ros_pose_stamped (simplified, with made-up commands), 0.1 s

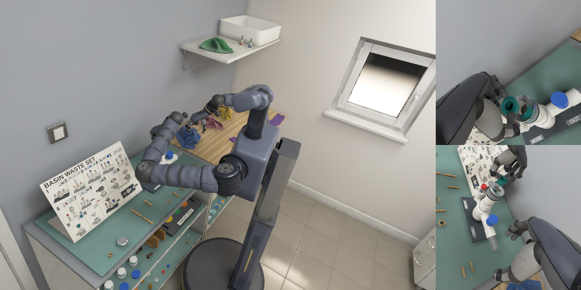R 408 -239 284, 0 0 -100, 83 56 0, 67, tips 15 6 125, 24 88 125, 6 87 126, -10 40 66, -22 39 60. L 525 -41 278, 0 1 -100, -99 17 0, 18, tips 17 -23 106, 17 -69 108, 6 -44 64, -10 -42 57, -22 -41 52. Base. Camera -96 983 1131, 23 -79 -57, -92 -37 14
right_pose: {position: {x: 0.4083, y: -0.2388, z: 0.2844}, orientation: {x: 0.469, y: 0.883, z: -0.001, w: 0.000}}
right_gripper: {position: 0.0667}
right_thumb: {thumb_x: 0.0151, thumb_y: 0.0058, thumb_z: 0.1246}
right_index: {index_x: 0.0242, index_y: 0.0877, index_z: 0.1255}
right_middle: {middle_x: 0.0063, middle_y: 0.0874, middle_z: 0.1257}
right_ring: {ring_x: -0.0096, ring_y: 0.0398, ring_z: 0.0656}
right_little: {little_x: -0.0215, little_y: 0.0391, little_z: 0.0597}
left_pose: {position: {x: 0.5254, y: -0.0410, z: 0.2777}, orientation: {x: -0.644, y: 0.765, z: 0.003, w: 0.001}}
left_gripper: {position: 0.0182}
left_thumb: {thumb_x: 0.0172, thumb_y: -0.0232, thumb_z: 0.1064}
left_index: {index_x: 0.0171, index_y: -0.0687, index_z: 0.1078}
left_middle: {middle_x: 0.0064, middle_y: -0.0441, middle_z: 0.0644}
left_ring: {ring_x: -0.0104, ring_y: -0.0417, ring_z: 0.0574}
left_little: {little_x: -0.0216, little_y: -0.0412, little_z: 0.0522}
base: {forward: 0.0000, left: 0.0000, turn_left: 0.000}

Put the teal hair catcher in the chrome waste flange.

right_pose: {position: {x: 0.4083, y: -0.2380, z: 0.2845}, orientation: {x: 0.469, y: 0.883, z: -0.001, w: 0.000}}
right_gripper: {position: 0.0668}
right_thumb: {thumb_x: 0.0152, thumb_y: 0.0053, thumb_z: 0.1247}
right_index: {index_x: 0.0242, index_y: 0.0878, index_z: 0.1255}
right_middle: {middle_x: 0.0063, middle_y: 0.0872, middle_z: 0.1257}
right_ring: {ring_x: -0.0096, ring_y: 0.0399, ring_z: 0.0658}
right_little: {little_x: -0.0216, little_y: 0.0392, little_z: 0.0593}
left_pose: {position: {x: 0.5254, y: -0.0484, z: 0.2696}, orientation: {x: -0.642, y: 0.767, z: -0.001, w: -0.002}}
left_gripper: {position: 0.0032}
left_thumb: {thumb_x: 0.0167, thumb_y: -0.0249, thumb_z: 0.1052}
left_index: {index_x: 0.0180, index_y: -0.0638, index_z: 0.1059}
left_middle: {middle_x: 0.0064, middle_y: -0.0441, middle_z: 0.0643}
left_ring: {ring_x: -0.0106, ring_y: -0.0420, ring_z: 0.0571}
left_little: {little_x: -0.0212, little_y: -0.0411, little_z: 0.0522}
base: {forward: 0.0000, left: 0.0001, turn_left: 0.000}
